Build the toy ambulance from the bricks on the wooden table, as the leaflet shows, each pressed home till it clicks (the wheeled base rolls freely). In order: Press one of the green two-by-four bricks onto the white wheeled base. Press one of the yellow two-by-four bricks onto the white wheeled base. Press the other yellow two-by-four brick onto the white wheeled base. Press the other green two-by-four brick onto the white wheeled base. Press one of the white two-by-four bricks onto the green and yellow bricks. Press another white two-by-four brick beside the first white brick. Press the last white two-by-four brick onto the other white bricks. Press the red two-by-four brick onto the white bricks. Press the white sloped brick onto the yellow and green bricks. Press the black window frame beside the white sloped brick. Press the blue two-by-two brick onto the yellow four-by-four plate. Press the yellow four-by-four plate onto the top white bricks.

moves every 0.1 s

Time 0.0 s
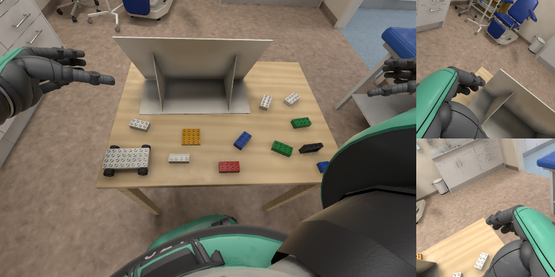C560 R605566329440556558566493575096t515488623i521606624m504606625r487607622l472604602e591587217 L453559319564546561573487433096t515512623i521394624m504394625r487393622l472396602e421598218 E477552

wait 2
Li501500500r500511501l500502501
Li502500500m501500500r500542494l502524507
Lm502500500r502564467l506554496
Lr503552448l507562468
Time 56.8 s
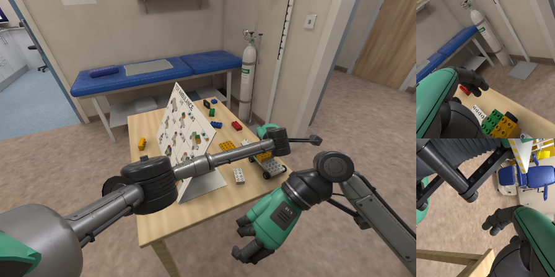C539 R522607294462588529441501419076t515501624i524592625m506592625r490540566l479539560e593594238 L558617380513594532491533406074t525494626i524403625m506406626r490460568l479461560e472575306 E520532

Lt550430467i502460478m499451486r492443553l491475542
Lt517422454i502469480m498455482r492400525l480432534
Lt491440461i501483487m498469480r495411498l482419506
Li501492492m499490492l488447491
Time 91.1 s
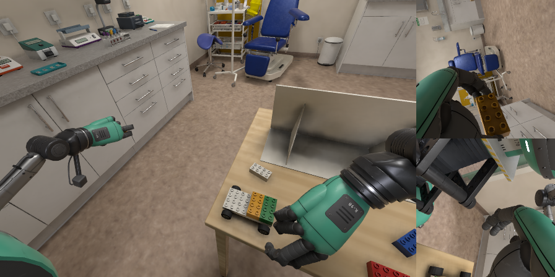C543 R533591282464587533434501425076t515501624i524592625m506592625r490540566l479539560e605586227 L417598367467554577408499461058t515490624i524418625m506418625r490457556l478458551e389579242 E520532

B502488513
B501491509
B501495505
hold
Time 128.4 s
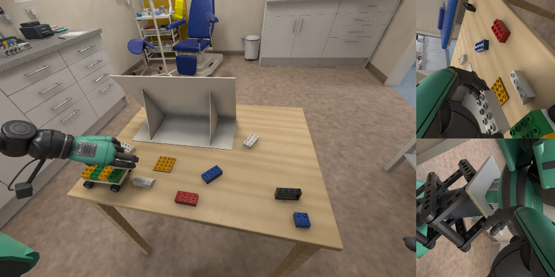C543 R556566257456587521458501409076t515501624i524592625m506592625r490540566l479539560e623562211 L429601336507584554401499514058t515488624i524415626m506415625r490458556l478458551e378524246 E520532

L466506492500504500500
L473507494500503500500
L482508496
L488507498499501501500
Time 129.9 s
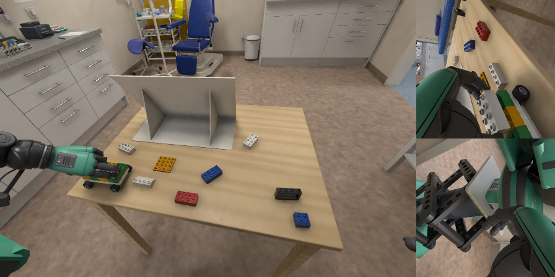C543 R556566257456587521458501409076t515501624i524592625m506592625r490540566l479539560e623562211 L417606333509584554402498518058t515488624i524415626m506415625r490458556l478458551e378526243 E520532

hold
L500500500
L500502500
L500503500500499500500
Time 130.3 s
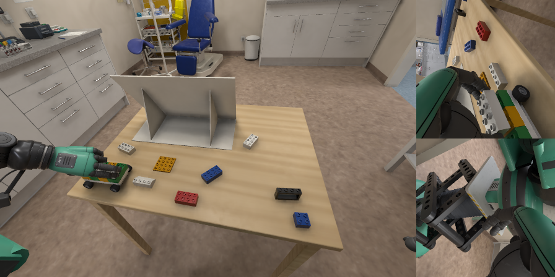C543 R556566257456587521458501409076t515501624i524592625m506592625r490540566l479539560e623562211 L417607333509584554402499518058t515488624i524415626m506415625r490458556l478458551e378526243 E520532

L500504500
L500504500
hold
L499503500
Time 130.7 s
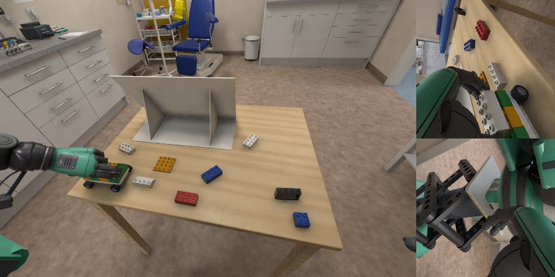C543 R556566258456587521458501409076t515501624i524592625m506592625r490540566l479539560e623562212 L417607334509584554402499518058t514488624i523415626m506415625r490458556l478458551e377526243 E520532

hold
hold
L500501500
L500499500
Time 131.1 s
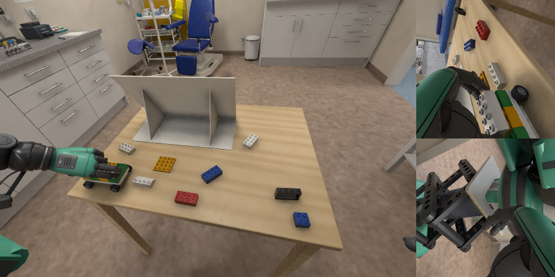C543 R556566257456587521458501409076t515501624i524592625m506592625r490540566l479539560e623562211 L417607333509584554402499517058t514488624i523415626m506415625r490458556l478458551e378526243 E520532

L499498500
L499498500
L500498500
hold
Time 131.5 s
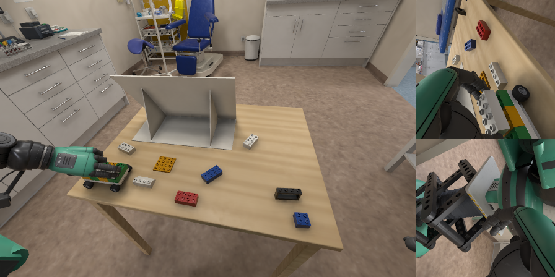C543 R556566257456587521458501409076t515501624i524592625m506592625r490540566l479539560e623562211 L417607333509584554402499518058t515488624i524415626m506415625r490458556l478458551e378526243 E520532

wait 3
L500500500
L500501500499499499500
L500502500t503470494i499515499r500499499
L500503500500500500500
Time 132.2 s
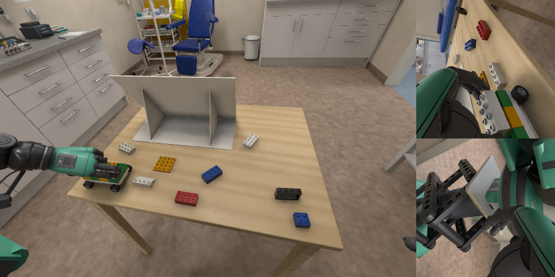C543 R556566257456587521458501409076t515501624i524592625m506592625r490540566l479539560e623562211 L417607333509584553401500517058t515488624i524415626m506415625r490458556l478458551e378526243 E520532

L500504500
hold
hold
hold
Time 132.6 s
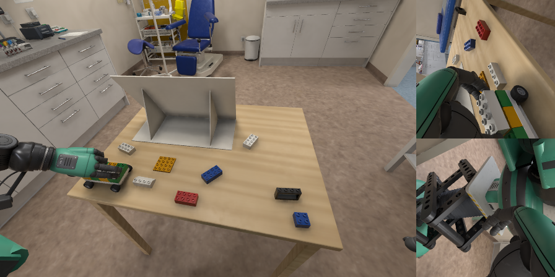C543 R556566258456587521458501409076t515501624i524592625m506592625r490540566l479539560e623562212 L417608334509584554401500517058t515488624i523415626m506415625r490457555l478458551e377526243 E520532

hold
hold
hold
L499506500t504469493i499516498m500517497
L499509500
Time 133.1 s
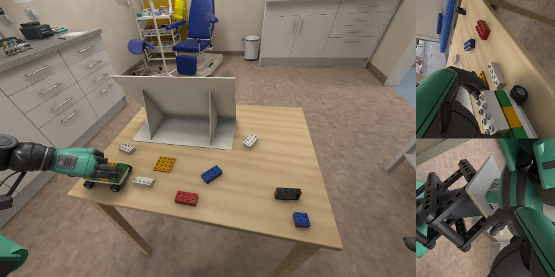C543 R556566258456587521458501409076t515501624i524592625m506592625r490540566l479539560e623562212 L417608333509584554401500517058t514488624i523415625m506415625r490457555l478458551e377526243 E520532

L500512500t505468493e499508503
L500514501e499509504
L499515501t504467493e499509504
L498516501e499509504
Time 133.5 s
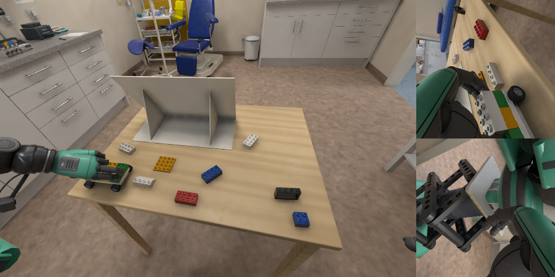C543 R556566258456587521458501409076t515501624i524592625m506592625r490540566l479539560e623563212 L417609334509583555401500516058t512488624i523416625m505415625r490457555l478458551e377529244 E520532

hold
L499515502
hold
hold
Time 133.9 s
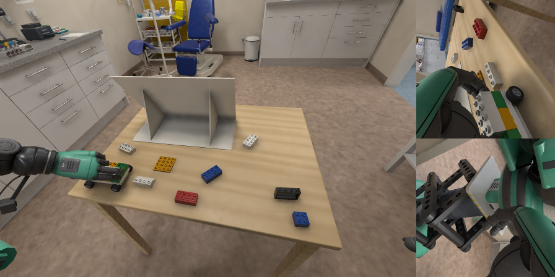C543 R556566258456587521458501409076t515501624i524592625m506592625r490540566l479539560e623563212 L417610334508583555401499515058t510488624i522416625m505415625r490457555l478458551e377529243 E520532

hold
L499509503
L499505503t505475497i500512500m501513498
L499503503t501491500i500504500m500505500
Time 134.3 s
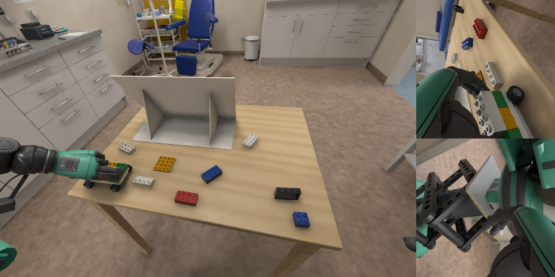C543 R556566258456587521458501409076t515501624i524592625m506592625r490540566l479539560e623562212 L417609333508584554401499516058t512488624i523415625m506415625r490457555l478458551e377529242 E520532

L500502502t499500500i499500500m499500500
L500501502t499501500i499499500m499499500
Lt499501500i500498500m500498500
Lt499501500i500497500m500497500
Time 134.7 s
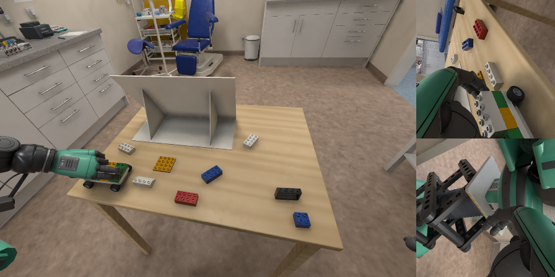C543 R556566257456587521458501409076t515501624i524592625m506592625r490540566l479539560e623562211 L417609333509584553401500517063t511491624i522413625m505413625r490457555l478458551e377529242 E520532

Lt500506500i500494500m500494500r500501502l500501501
Lt502510500i501492500m500492500l501503503
Lt504509500i501495500m501495500r500501505l500501504
Lt505506500i501500500m501499500r500501504l500501503
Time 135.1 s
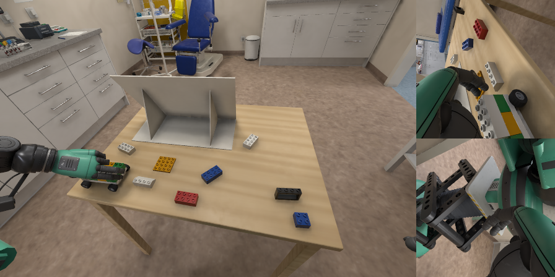C543 R556566257456587521458501409076t515501624i524592625m506592625r490540566l479539560e623562211 L417610333509584553401500517079t512500624i523406625m506406625r490459559l478460554e377529242 E520532

Lt505502500m501502500r500501507l500500506
Lt504500500
Lt504499500r500501504
L500500500t504501500i500498500m500498500
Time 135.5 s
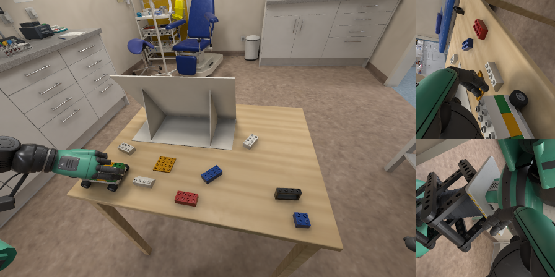C543 R556566257456587521458501409076t515501624i524592625m506592625r490540566l479539560e623562211 L417609333509584554401500517078t515501624i523408625m506408625r490460565l478461559e377529242 E520532

L499494506t504501501r500500501
L499487514
L498488527500505500500t500499501
L497495539499510500500t498498500
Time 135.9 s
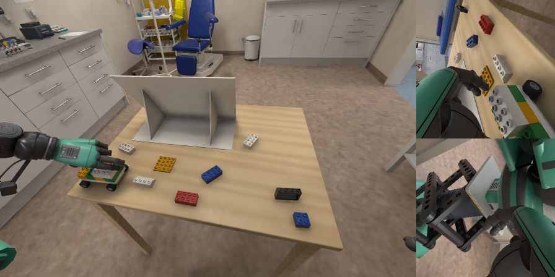C543 R556566258456587521458501409076t515501624i524592625m506592625r490540566l479539560e623562212 L416606340510584553402500520081t518502625i524406625m506406625r490460566l478461559e377531247 E520532

L496503547499512500500t497498500
L496507548499513500500
L497508544500513501500
L497508539500511501500
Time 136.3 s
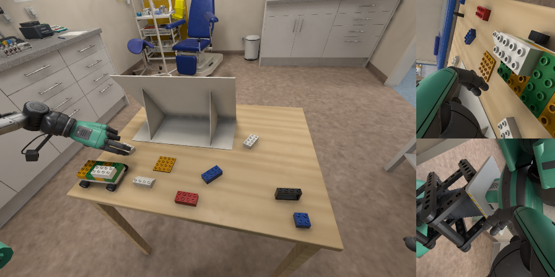C543 R556566257456587521458501409076t515501624i524592625m506592625r490540566l479539560e623562211 L415608361521585548408500540080t515500625i524406625m506406625r490460566l478461559e382539269 E520532

L497508532500509501500
L498508526500507501500
L498507519500505501500
L498506513
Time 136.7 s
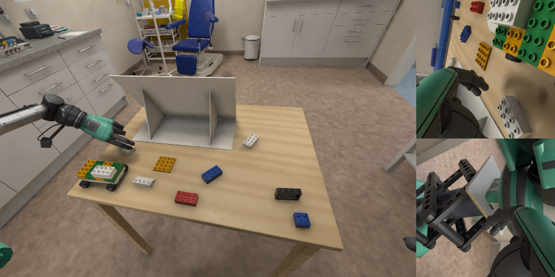C543 R556566257456587521458501409076t515501624i524592625m506592625r490540566l479539560e623562211 L414612370526586545413500549080t515500625i524406625m506406625r490460566l478461559e391546285 E520532

L499503507
hold
L500500500500500500500
hold
hold
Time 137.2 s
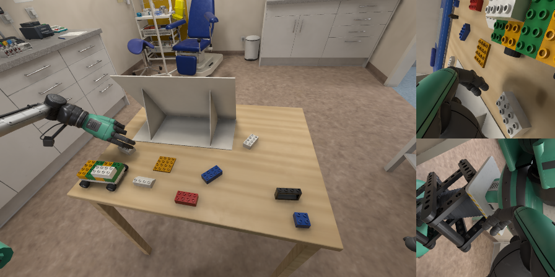C543 R556566257456587521458501409076t515501624i524592625m506592625r490540566l479539560e623562211 L414612372526586545413500549080t515500625i524406625m506406625r490460566l478461559e393547287 E520532

L498507499
L496513499
L497516499
L499516499500499500500t500499500i500503500m500503500
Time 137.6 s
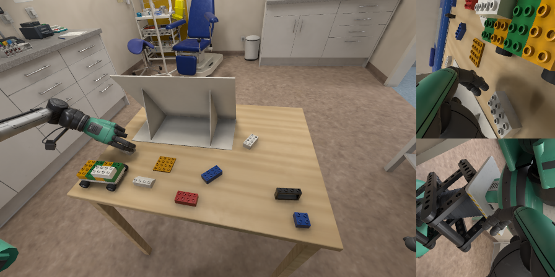C543 R556566257456587521458501409076t515501624i524592625m506592625r490540566l479539560e623562211 L413617372526586545413500549080t515500625i524406625m506406625r490460566l478461559e394548288 E520532

L500513500t500496500i500505500m500505500
L500509500i500506500m500505500
Lt500497500i500506500m500505500
Lt500497500i500506500m500505500
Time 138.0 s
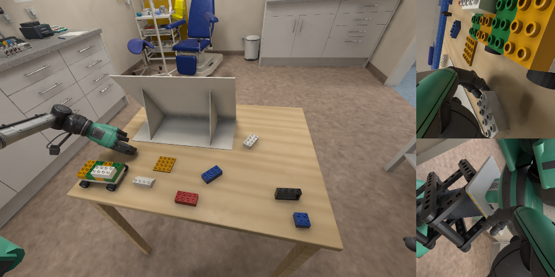C543 R556566257456587521458501409076t515501624i524592625m506592625r490540566l479539560e623562211 L413621372525586545412500548070t515497625i523412625m506411625r490460566l478461559e395550289 E520532

Lt500497500i500505500m500505500
Lt500497500i500505500m500505500
Lt500497500i500505500m500505500
Lt500497500i500505500m500505500
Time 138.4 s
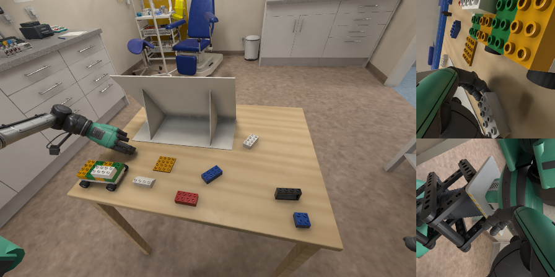C543 R556566257456587521458501409076t515501624i524592625m506592625r490540566l479539560e623562211 L413621372525586545412500548062t515494625i523418625m506417625r490460566l478461559e395550289 E520532

Lt500501500i500499500m500501500
Lt500490500i500504500m500504499r500500499
Lt501478498i499509499m500509498r500500497l501500498
L500497500t501469496i499515498m500513497
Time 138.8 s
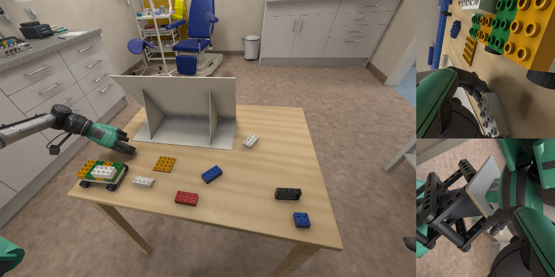C543 R556566257456587521458501409076t515501624i524592625m506592625r490540566l479539560e623562211 L413621372525586545412500548059t515492625i523419625m506419625r490460564l479461558e395550289 E520532

L500494500r500500497l501499497
L500488499t501470495i499517497m499516496r500500497
L500483499t502470495l500500498
L500481500i499516498r500500497l500500498
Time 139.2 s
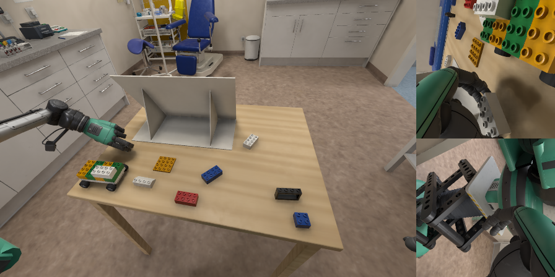C543 R556566257456587521458501409076t515501624i524592625m506592625r490540566l479539560e623562211 L413616371525586545412500548058t515492624i524420625m506419625r491460561l479460555e393548287 E520532

L500484500l500500498
L500490500m500515497r499500497l500499498
hold
Lr500499498l500499498
